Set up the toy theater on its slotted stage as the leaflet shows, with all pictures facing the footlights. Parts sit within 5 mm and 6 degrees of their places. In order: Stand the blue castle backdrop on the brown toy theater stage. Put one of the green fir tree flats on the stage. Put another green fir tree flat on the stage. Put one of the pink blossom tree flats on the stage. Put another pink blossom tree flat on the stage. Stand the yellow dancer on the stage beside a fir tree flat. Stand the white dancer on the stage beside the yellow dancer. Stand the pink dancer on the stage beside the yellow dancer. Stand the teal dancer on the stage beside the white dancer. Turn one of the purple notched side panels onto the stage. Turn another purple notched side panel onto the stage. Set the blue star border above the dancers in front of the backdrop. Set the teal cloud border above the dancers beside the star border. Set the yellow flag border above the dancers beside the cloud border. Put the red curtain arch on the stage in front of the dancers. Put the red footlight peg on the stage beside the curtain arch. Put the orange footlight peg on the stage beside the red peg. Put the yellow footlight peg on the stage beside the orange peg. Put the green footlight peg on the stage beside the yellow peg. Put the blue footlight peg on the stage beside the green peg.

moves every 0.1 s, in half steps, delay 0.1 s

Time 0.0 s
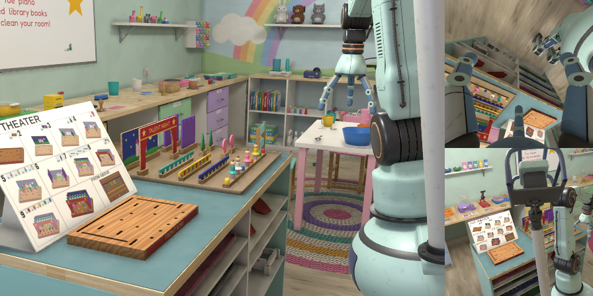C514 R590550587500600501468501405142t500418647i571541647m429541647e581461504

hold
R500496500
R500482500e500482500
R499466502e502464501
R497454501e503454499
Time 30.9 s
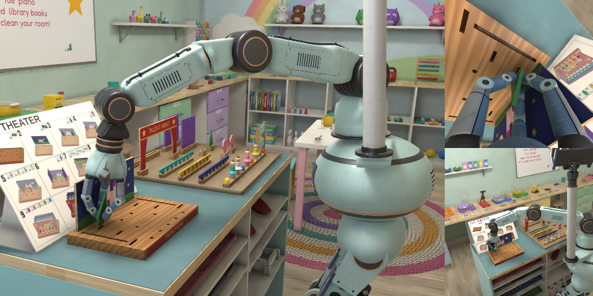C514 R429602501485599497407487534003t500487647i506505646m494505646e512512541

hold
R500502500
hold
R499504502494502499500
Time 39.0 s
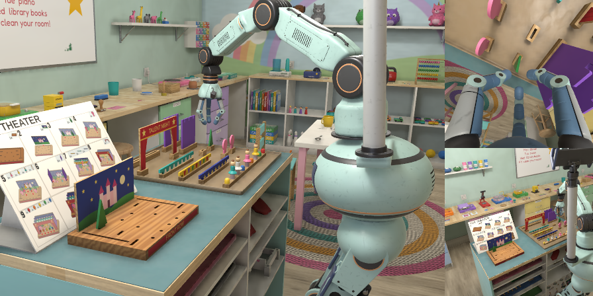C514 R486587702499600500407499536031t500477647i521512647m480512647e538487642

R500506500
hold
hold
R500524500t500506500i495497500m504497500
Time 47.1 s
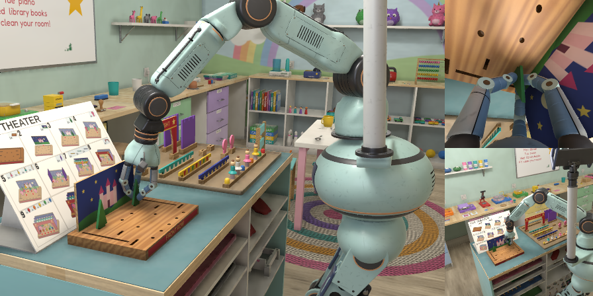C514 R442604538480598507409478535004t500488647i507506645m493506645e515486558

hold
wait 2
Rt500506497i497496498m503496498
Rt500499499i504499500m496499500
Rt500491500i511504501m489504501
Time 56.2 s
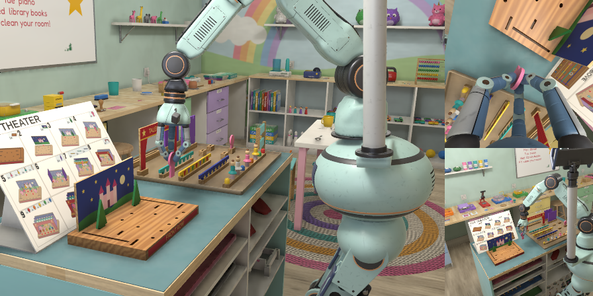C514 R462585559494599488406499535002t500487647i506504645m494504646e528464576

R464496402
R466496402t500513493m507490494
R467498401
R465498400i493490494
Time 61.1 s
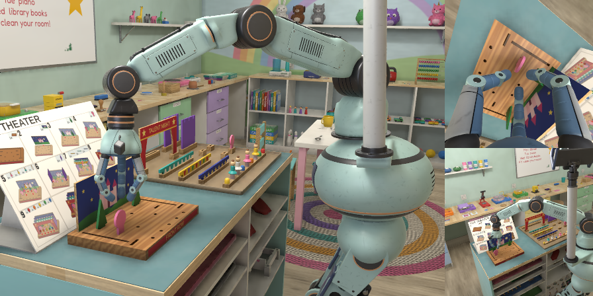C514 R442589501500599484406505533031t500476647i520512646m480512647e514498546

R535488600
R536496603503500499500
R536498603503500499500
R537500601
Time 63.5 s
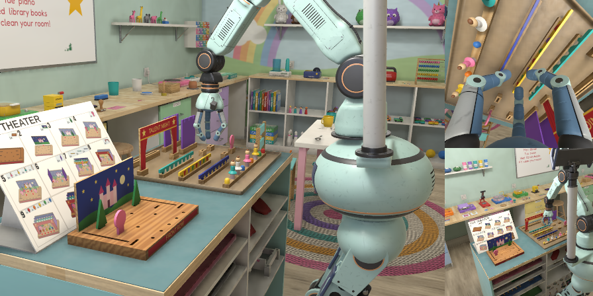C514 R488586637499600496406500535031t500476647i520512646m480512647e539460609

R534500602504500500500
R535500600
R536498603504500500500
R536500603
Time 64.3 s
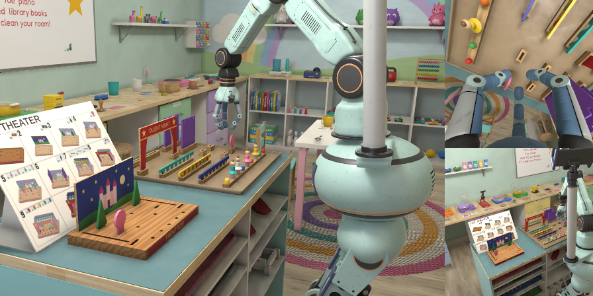C514 R503586682499600500406499535031t500476647i520512646m480512647e546466630

R521516562
R514522543
R508528521
R502522505
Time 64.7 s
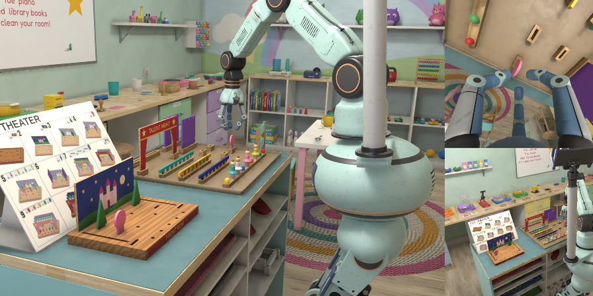C514 R507590694499600500406499535031t500476647i520512646m480512647e547472638

R500512500
hold
hold
hold
R499514502t500505500i497498501m504497500
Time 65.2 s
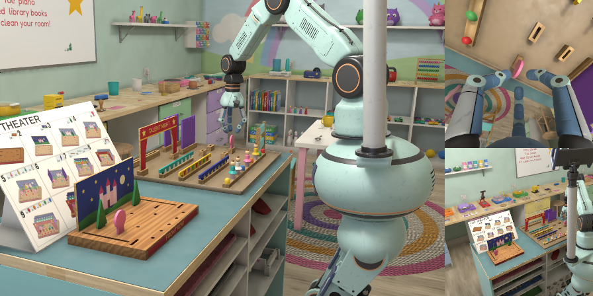C514 R507593694499600501406499535031t500476647i520512646m480512647e546474640

R499528502502502501500
R499534502t500505500i496498500m505497500
R499530502t500505500i495497500m505498500
R500526500t500505500i495497500m505498500
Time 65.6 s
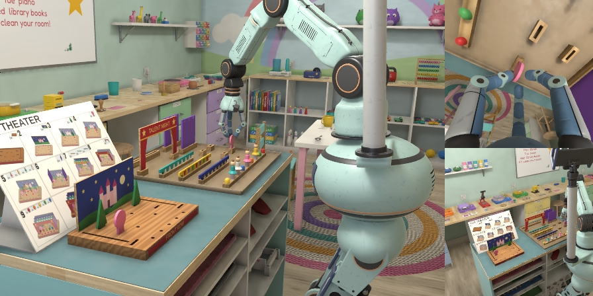C514 R507597694499600502407498536022t500481647i518510647m483509647e545477641

R500520500t500505500i495497500m505497500
R500510500t500505500i495497500m505497500
Rt500503500i495497500m505497500
Rt500500499i495497500m505497500
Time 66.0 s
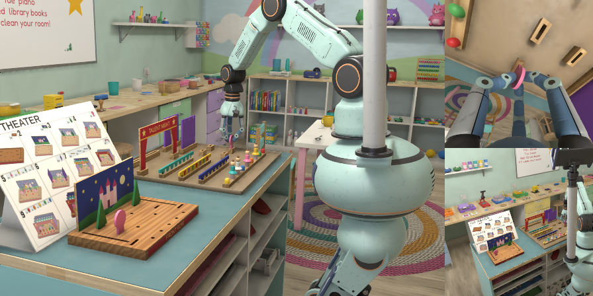C514 R507602695499600502407498536011t500487647i512507647m489507647e544479642

Rt500499499i499499499m506496499
Rt500503499i498498499m502498499
Rt500508497i494496496m505496496
Rt500512495i489493494m509494494
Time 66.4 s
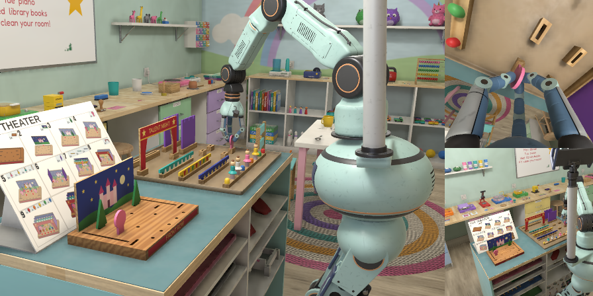C514 R507602695499600502407498536006t500485647i509506647m493505647e544479642

R500498500t500513494i486491491m513491491
R500484500
R499468497i489492492
R498450490
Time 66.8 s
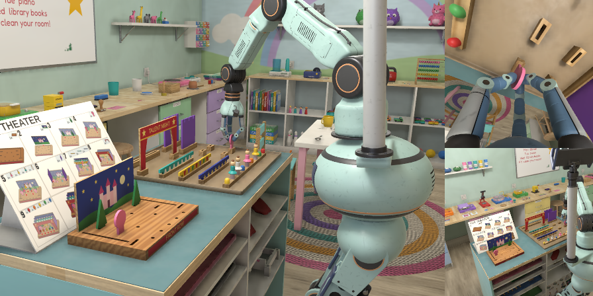C514 R507600695499600502407498536002t500488647i506505646m494505646e545478642

R493440477
R483448449
R473464421
R467478405
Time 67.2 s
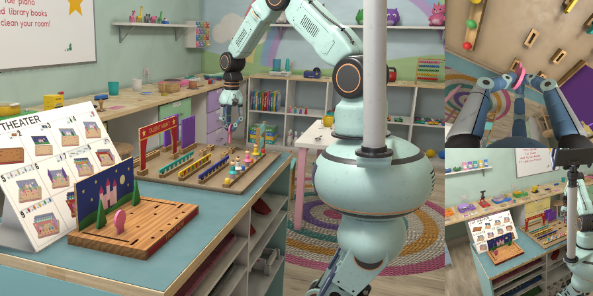C514 R505589689499600502407498536002t500488647i506505646m494505646e546470635

R468490399498500499500
R468496399
R468498399
R465498400
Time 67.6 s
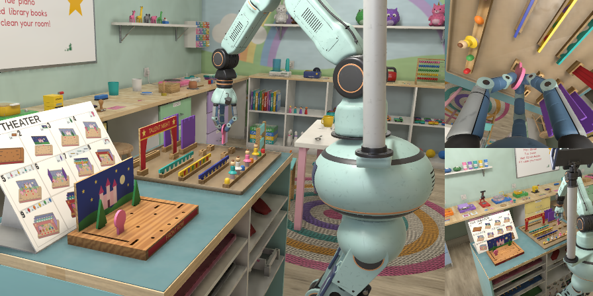C514 R498586667499600502407498536002t500488647i506505646m494505646e544463623

R467498401
R466498398i490491493m511491492
R466498398
R466496398
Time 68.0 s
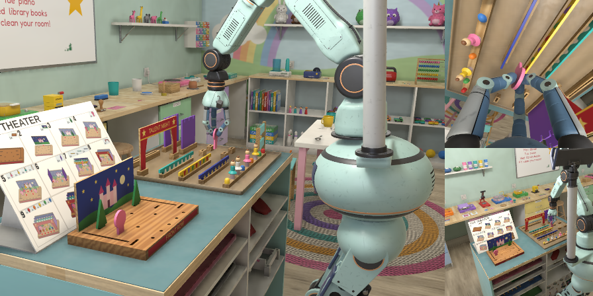C514 R491586645499600502407498536002t500488647i506505646m494505646e541459612

R468496399
R468498399
R467498401
R467498401
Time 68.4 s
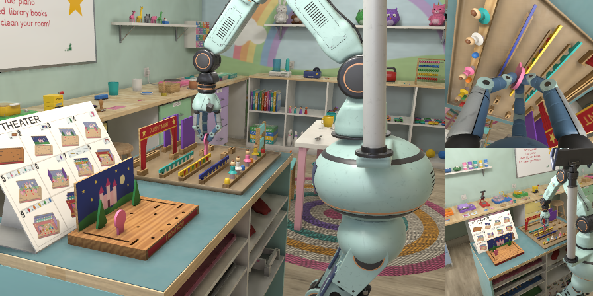C514 R483585622499600502407498536002t500488647i506505646m494505646e538458602

R465498400
R467498401498498499500
R468498399
R467498401
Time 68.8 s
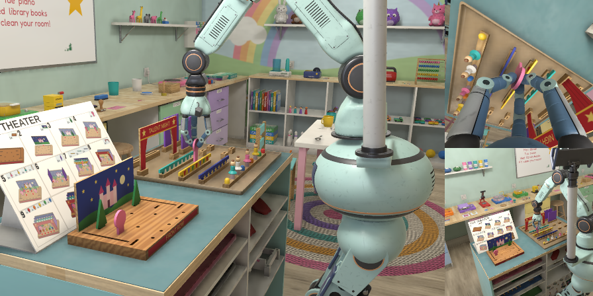C514 R476585599499600501407499535002t500488647i506505646m494505646e535458591

R467498401
R465496400
R465498400500500500500
R465498400
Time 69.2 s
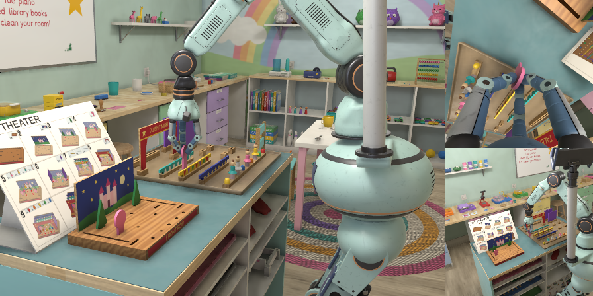C514 R469584577499600501406499535002t500488647i506505646m494505646e531461581

R466498398t500513493i491491493m510490492
R468498399
R469502401
R469510410
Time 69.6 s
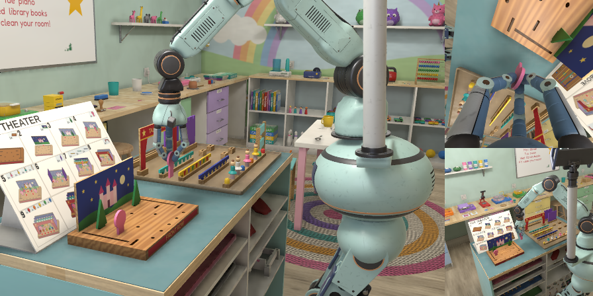C514 R461583555500600501406499535002t500488647i506504646m494504646e527466570

R472520420
R480534441
R488542467
R496540485
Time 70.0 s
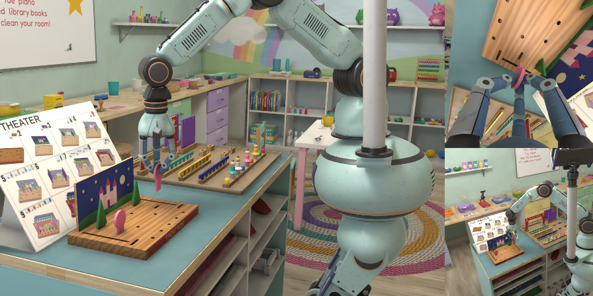C514 R456588537500600501406499535002t500488647i506504646m494504646e522474561

R498530495
R500518500
hold
hold
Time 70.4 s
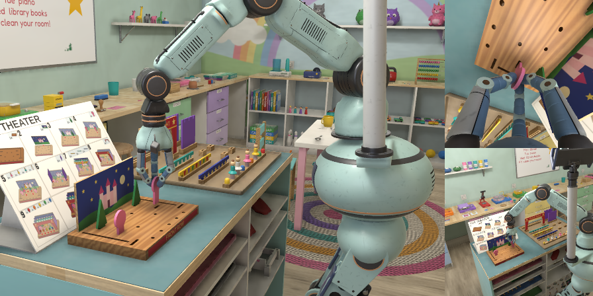C514 R455595535500600501406499535002t500488647i506504646m494504646e519479559

Rt499513493i492491494
hold
R499504502496500498500
R498508504493502495500
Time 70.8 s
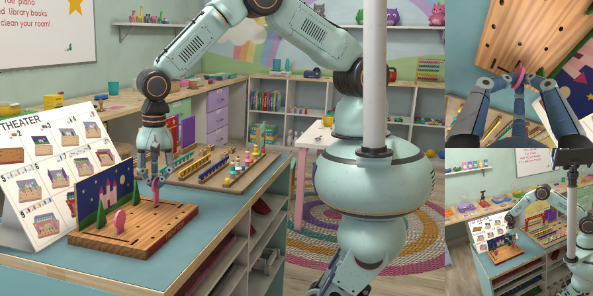C514 R455595535500600500406499535002t500488647i506504646m494504646e519479559

R498508504493502495500
R501508503
R502506501
R500508500
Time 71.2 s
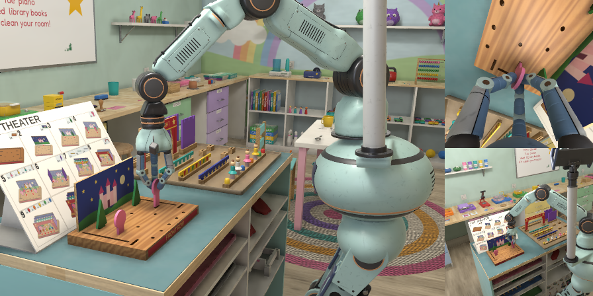C514 R455597536502600497407503536002t500488647i506504646m494504646e518480560

R498508499
R500508500
R500510500
R500510500
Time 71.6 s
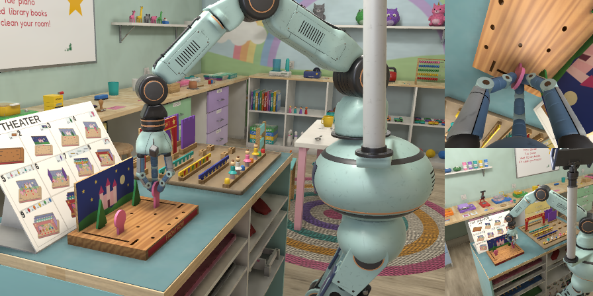C514 R455598536502600497407503536002t500488647i506504646m494504646e517481560

R500512500
R500512500
R500512500
R500508500t499514493i493492495m509490493
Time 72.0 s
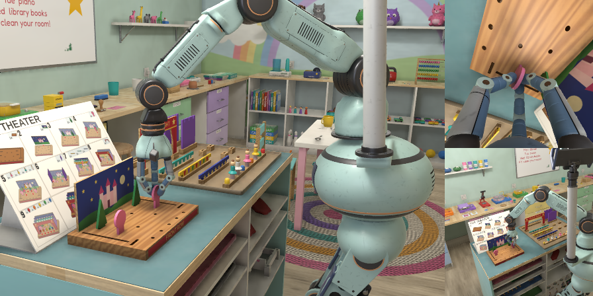C514 R455601536502600497407503536002t500488647i506504646m494504646e517483560

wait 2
Rt499511494i494494496m507492495
Rt500504499i498498499m502497499
Rt500499500i501500500m499500500
Rt500497500i503501500m497501500
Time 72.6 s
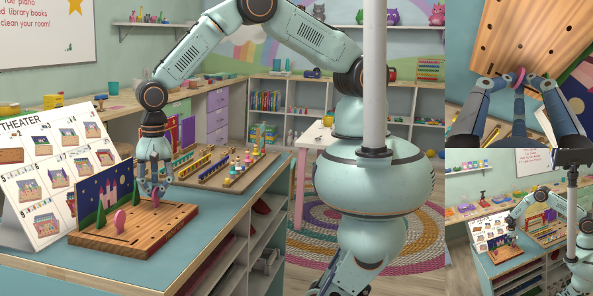C514 R455602536502600497407503536003t500487647i507505646m494505646e516483560

Rt500495499i505502499m496502499
Rt500485499i516508500m484509500
Rt500487499i514508500m485508500
Rt500494500i510505501m489505501
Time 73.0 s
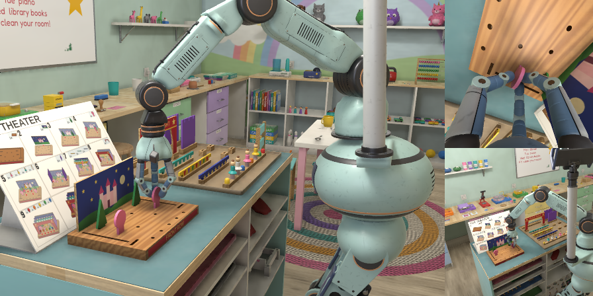C514 R455602536502600497407503536016t500480647i513508646m489508646e516483560

hold
hold
R500498500t500501500
R500484500
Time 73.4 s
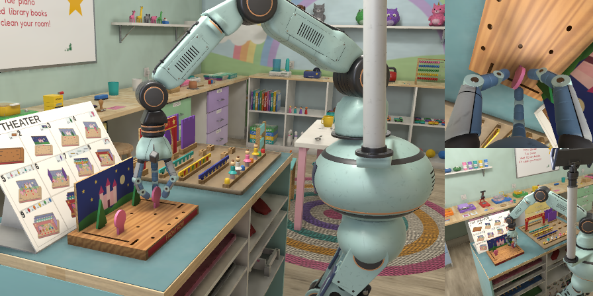C514 R455602536502600497407503536035t500474647i522513646m478513647e516483560

R500466500
R503444503
R507432509
R520426530503500499500
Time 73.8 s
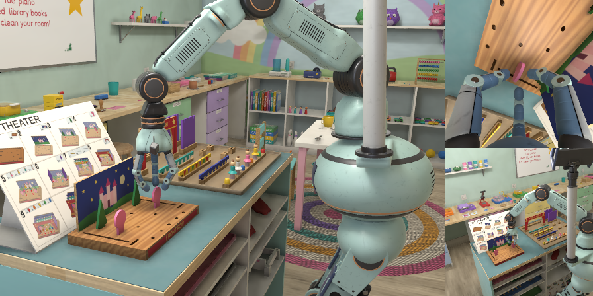C514 R455594536502600497407503536035t500474647i522513646m478513647e519479561

R533430554
R546446575
R551468588
R554486591
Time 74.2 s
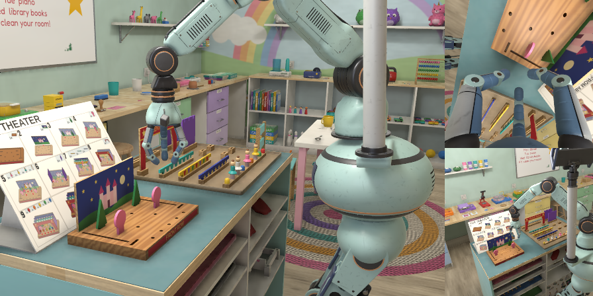C514 R462580547502600498407502536035t500474647i522513646m478513647e528466568

R555496594
R557502595
R557506595502500501500
R555508594
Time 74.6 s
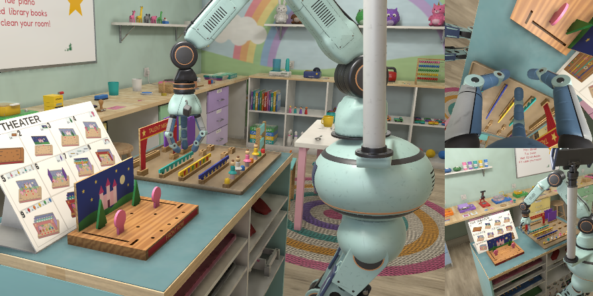C514 R474578568502600498407503536035t500474647i522513646m478513647e536457578

R555508594
R556508592
R556506592
R555506594503498499500
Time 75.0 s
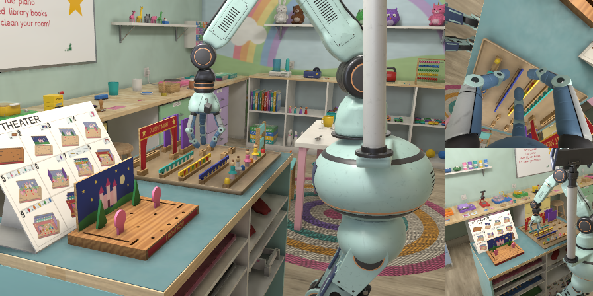C514 R486580588501600498407502536035t500474647i522513646m478513647e542452587

R555508594
R556508592502500501500
R556506592
R554506591
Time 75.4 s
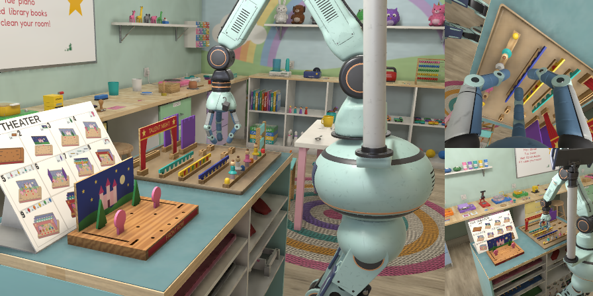C514 R498582609501600499406501535035t500474647i522513646m478513647e548450596

R555508594503500499500
R554508596
R555508594
R556508592502500501500
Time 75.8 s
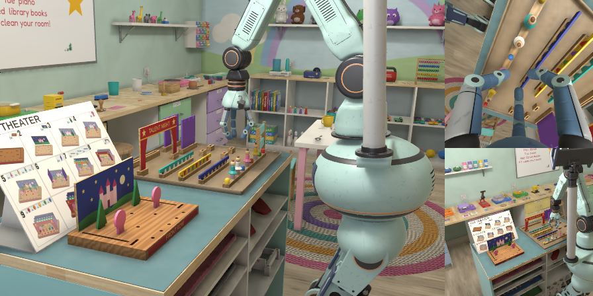C514 R510583630500600499406500535035t500474647i522513646m478513647e552449605

R555508594
R549508587
R544510578503500499500
R537518566
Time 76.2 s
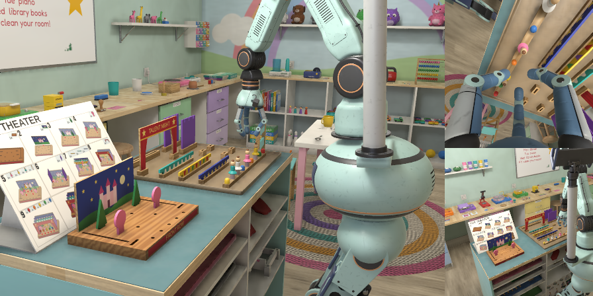C514 R522585650499600499406500535035t500474647i522513646m478513647e556451615

R529526550
R518528530
R508526512
R501518503
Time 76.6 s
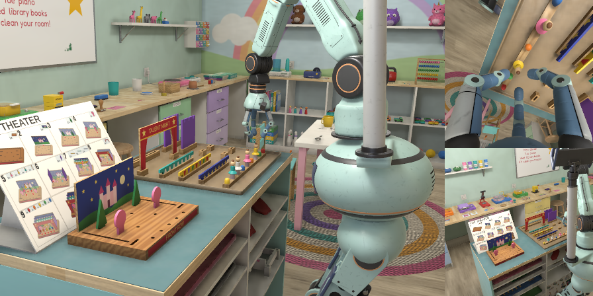C514 R529590661500600500406500535035t500474647i522513646m478513647e557454623

hold
hold
hold
R500516500502500501500t500505500i496498500m505497500
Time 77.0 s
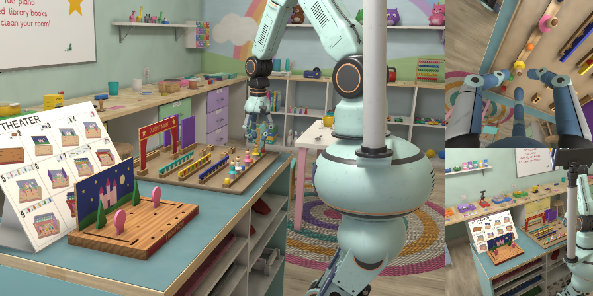C514 R529592662500600501406500535035t500474647i522513646m478513647e555456624

R499534502
R498540504t500505500i496498500m505497500
R499538502t500505500i496498500m505497500
R500530500t500505500i496498500m505497500
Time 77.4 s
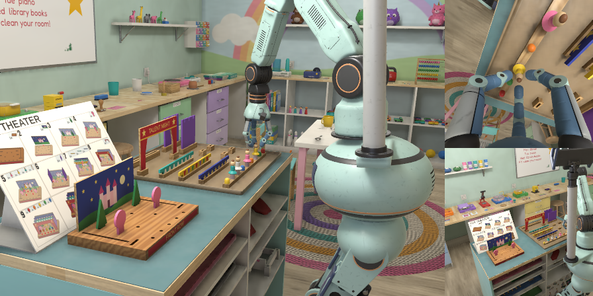C514 R529599662500600501406499535025t500480647i519511647m483510647e553459627

R500524500t500505500i496498500m505497500
R500512500t500505500i496498500m505497500
Rt500505500i496497500m505497500
Rt500505500i496497500m505497499
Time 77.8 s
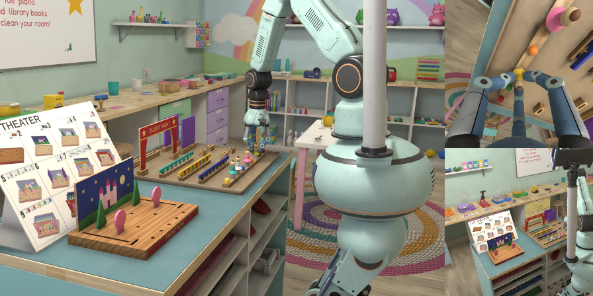C514 R529603662500600501406499535013t500486647i514508647m488507647e551463630

R500500500t500500499i500500499m506497500
Rt500504498i495497497m505497497
Rt500508496i490494494m509495494
hold
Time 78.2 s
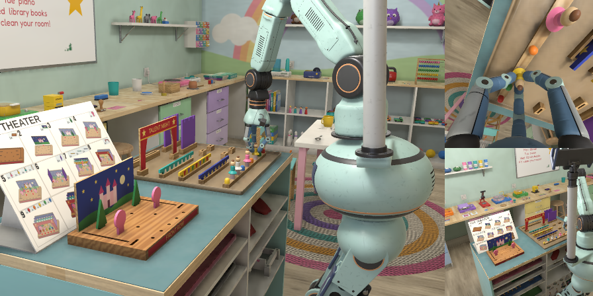C514 R529603662500600501406499535010t500487647i514508647m491505647e551463630

R500498500i490494495
R500484500
R499468497
R497448492
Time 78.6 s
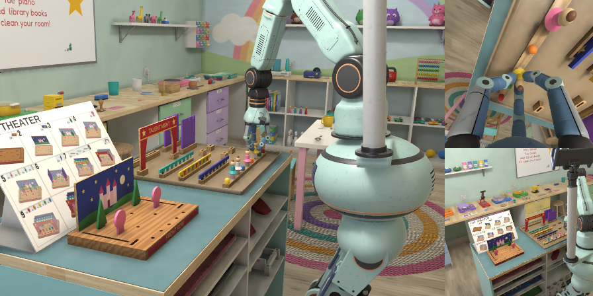C514 R529601662500600502406499535009t500488646i513508646m492505646e551462629

R491436485
R477432462500502500500
R463436440
R454452425
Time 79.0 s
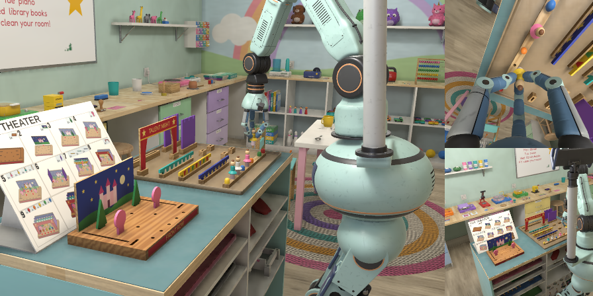C514 R525587656499600502407499536009t500488646i513508646m492505646e556453620

R449468417t500508496i489492494m509495495
R444482412t500509495i487491493m510494494
R444492408m511494493
R444498408
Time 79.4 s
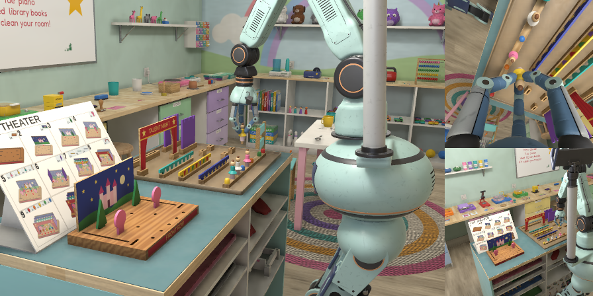C514 R514581637500600502407499536008t500488646i513508646m492505646e556448607

R443502410
R443502410497498501500m510494494
R443502410
R441502409
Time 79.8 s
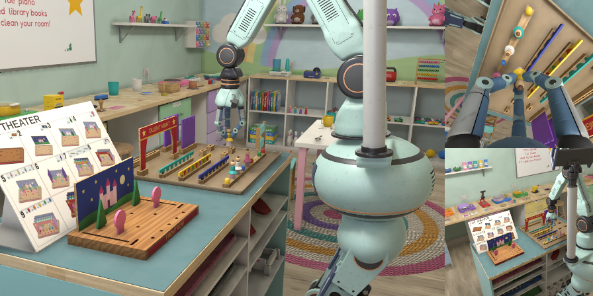C514 R502581617500600502406499535008t500488646i513508646m492505646e551448599

R443502410
R443502410
R443502410
R443500410
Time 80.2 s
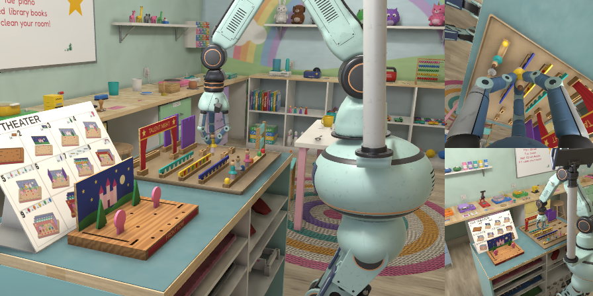C514 R489581597499600501406499535008t500488646i513508646m492505646e545451591

R443500410
R445502411
R443502410
R442500407
